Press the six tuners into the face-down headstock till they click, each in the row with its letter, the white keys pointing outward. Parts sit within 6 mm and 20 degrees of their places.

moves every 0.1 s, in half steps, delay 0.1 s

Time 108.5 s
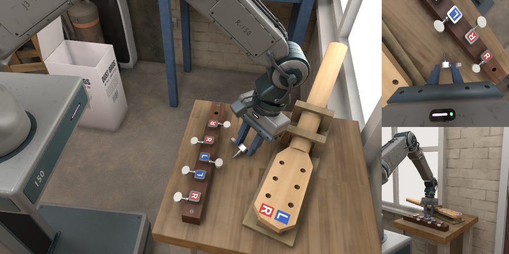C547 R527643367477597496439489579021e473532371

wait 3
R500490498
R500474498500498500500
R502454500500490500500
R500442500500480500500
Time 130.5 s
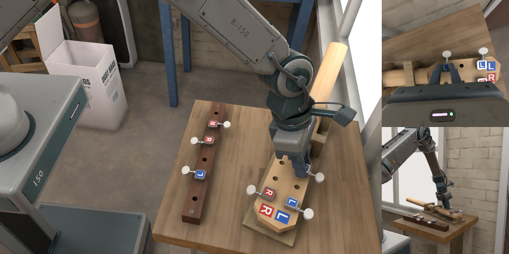C547 R553632343532593483452501412022e467523350

hold
R498516500
R498498500
R498494500
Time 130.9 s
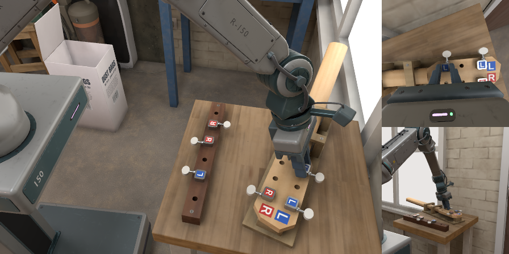C547 R553632343531593484452501412022e466523350

hold
hold
R498496500500500502512
hold
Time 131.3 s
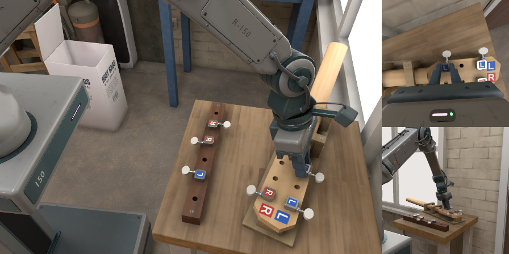C547 R553632343530594484452500412022e466523349

hold
R500498500
R500494500
R498486500
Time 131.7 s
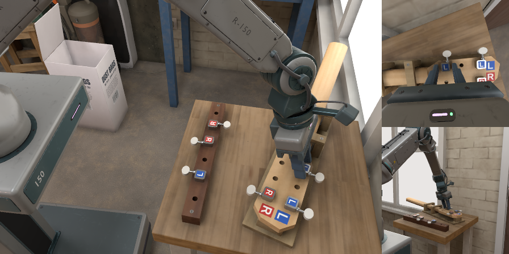C547 R553631343530594484452500412034e466523349

R495464503
R483444508500498500500e470466494
R452446525500492500500e451446501
R417464543500488500500e439438512
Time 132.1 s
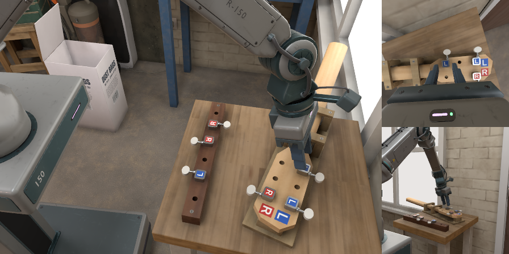C547 R551623344530594484453500412034e463519349

R400484555500484502500e435438523
R396494558500484502500e438446526
R396500556500484502500
R395502554500484502500
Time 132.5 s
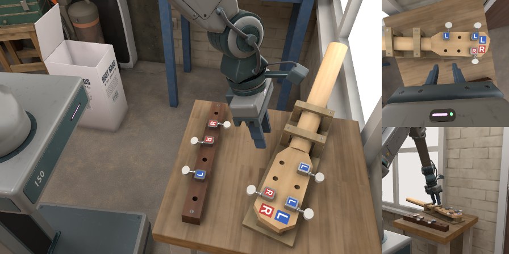C547 R530620355531594488463500407034e450506352

R401508553500484502500
R411518549500486502500
R430532536500488502500
R452540525500492502500
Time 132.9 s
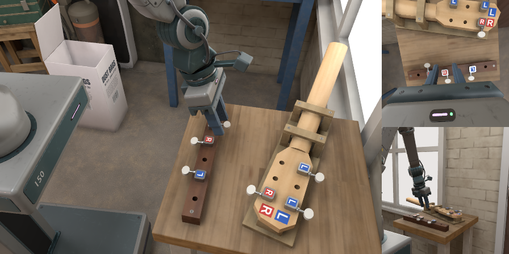C547 R510622365532594491474500404034e439499359

R476538512
R493528506500498500500
R498516500
hold
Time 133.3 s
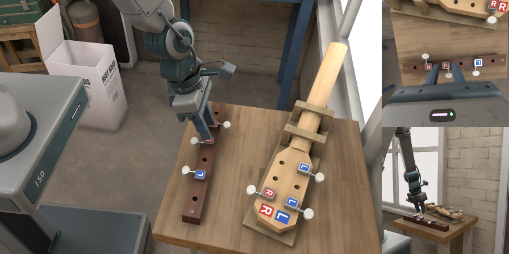C547 R506629368532595492477500403034e441500364

hold
hold
R502520500
R500540498500498500500
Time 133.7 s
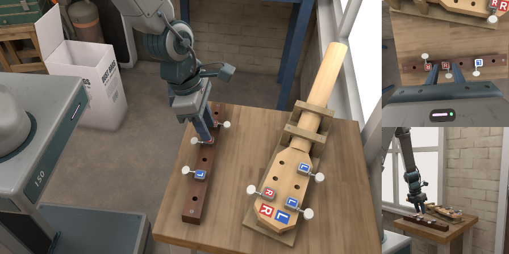C547 R506629368532595492477500403034e441500365

R500546500
R500534500
R500516498
hold
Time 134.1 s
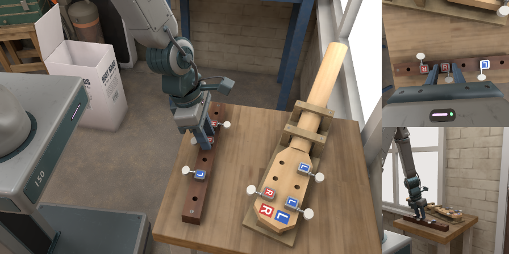C547 R506638368532595493477500403034e447504370

R500500498
R500500500500500500466
hold
hold
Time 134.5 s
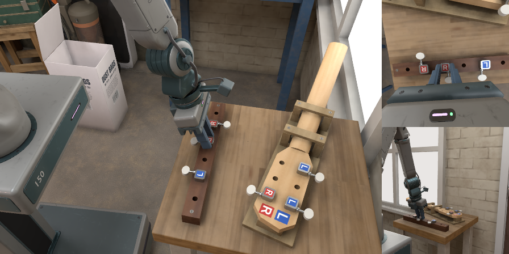C547 R506638368532595493477500403022e447505371

hold
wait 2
R500476500
R502450500500502500500
R507422496502504500500
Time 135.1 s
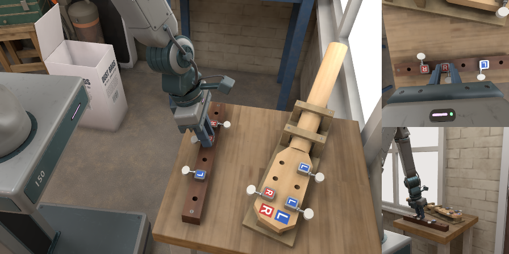C547 R506635368532595492477500403022e446504370

R518410490502506500500
R546418475500512500500
R574440463500516502500
R594470452500518502500
